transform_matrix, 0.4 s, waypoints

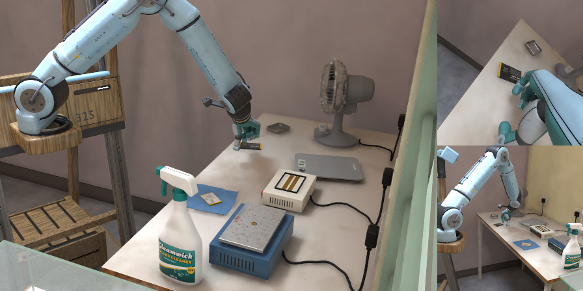R 497 478 44, 0 0 -100, -48 88 0, 33, tips 15 14 109, 16 80 110, 6 44 74, -10 40 66, -22 40 59. Camera 1583 -497 692, -71 58 -40, 62 78 3
matrix: -0.876 -0.482 -0.002 0.497 -0.482 0.876 0.000 0.478 0.002 0.001 -1.000 0.044; gripper: 0.033; thumb: 0.015 0.014 0.109; index: 0.016 0.080 0.110; middle: 0.006 0.044 0.074; ring: -0.010 0.040 0.066; little: -0.022 0.040 0.059

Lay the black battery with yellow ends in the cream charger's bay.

matrix: -0.738 -0.675 -0.004 0.442 -0.675 0.738 0.005 0.562 -0.001 0.006 -1.000 0.023; little: -0.021 0.040 0.059
